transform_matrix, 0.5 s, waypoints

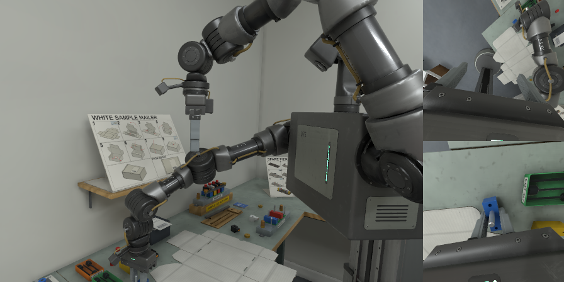R 629 -128 26, 0 0 -100, 86 -50 0, 25. L 458 9 522, 0 0 -100, 0 -100 0, 110. Camera 467 640 605, -8 -99 -12, -100 8 3
right matrix: 0.503 0.864 -0.004 0.629 0.864 -0.503 0.000 -0.128 -0.002 -0.003 -1.000 0.026; gripper: 0.025
left matrix: 1.000 0.001 -0.001 0.458 0.001 -1.000 0.001 0.009 -0.001 -0.001 -1.000 0.522; gripper: 0.110

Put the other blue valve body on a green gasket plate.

right matrix: 0.619 0.785 -0.007 0.575 0.785 -0.619 0.007 -0.173 0.001 -0.010 -1.000 0.111; gripper: 0.019
left matrix: 1.000 0.002 -0.001 0.457 0.002 -1.000 0.001 0.009 -0.001 -0.001 -1.000 0.522
